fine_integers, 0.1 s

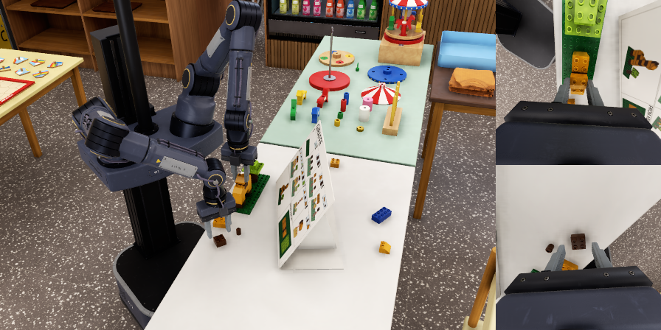R 477 -37 54, 0 -1 -100, -22 -98 0, 52. L 357 141 107, 0 0 -100, 85 53 0, 31. Base. Camera 1469 -619 1118, -66 47 -58, 61 79 -5
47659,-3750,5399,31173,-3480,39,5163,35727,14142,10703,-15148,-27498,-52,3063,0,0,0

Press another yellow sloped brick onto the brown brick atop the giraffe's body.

47685,-3754,5363,31163,-3479,36,5163,35695,14176,9711,-15155,-27512,-19,2075,-2,-1,0
